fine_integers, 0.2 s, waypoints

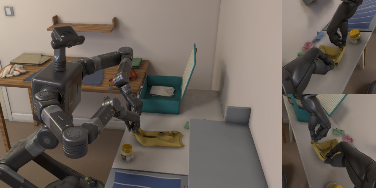R 417 -61 101, 0 14 -99, 78 62 9, 0, tips 16 39 126, 22 54 127, 9 55 127, -13 47 122, -28 49 109. L 407 44 100, 0 -14 -99, -85 51 -7, 0, tips 14 -40 125, 22 -52 126, 6 -51 125, -12 -47 122, -28 -48 109. Base. Camera 666 -1375 951, -13 89 -44, 99 15 0
41691,-6113,10098,-13201,-27759,-1953,26,1649,3919,12626,2156,5368,12659,928,5521,12677,-1285,4724,12189,-2789,4857,10942,40748,4402,10043,15032,-26711,1819,0,1399,-4004,12508,2203,-5154,12605,552,-5109,12483,-1220,-4652,12197,-2762,-4844,10908,0,0,0

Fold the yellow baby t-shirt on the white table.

46583,-5916,13844,-13331,-27767,-1986,0,2052,8646,10058,1842,2651,11276,523,3963,11899,-1283,4714,12186,-2781,4854,10942,45902,4701,13741,15028,-26730,1797,0,2060,-8214,10073,1781,-2565,11307,516,-4188,12019,-1220,-4717,12201,-2748,-4923,10907,57,3,0
